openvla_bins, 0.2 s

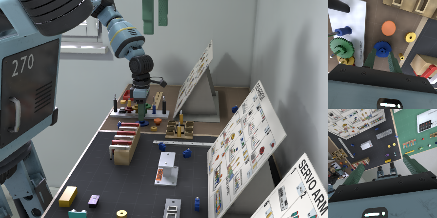R -16 -185 845, 0 94 35, -24 34 -91, 110. L -87 27 1542, -1 93 36, -10 35 -93, 35. Base. Camera 600, 0 -94 -35

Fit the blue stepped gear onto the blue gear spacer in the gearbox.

128 128 128 128 128 128 255 128 136 132 128 128 128 80 128 128 128
